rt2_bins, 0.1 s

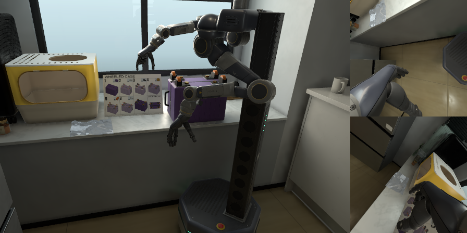R 558 31 1055, -1 0 -100, 71 70 -1, 55, tips 15 -1 124, 15 94 126, 6 43 74, -10 40 66, -21 39 59. L 128 306 811, -44 26 -86, -90 -4 44, 96, tips 15 12 123, 21 -106 124, 4 -106 125, -13 -107 122, -28 -104 102. Base. Camera -328 1192 1392, 45 -79 -41, -86 -51 3

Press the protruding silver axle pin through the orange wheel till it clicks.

0 128 127 128 128 128 128 109 128 128 128 128 128 128 128 128 128 128 128 128 128 128 128 128 128 128 128 128 128 0 128 128 128 128 128 128 128 128 128 128 128 128 128 128 128 112 112 128
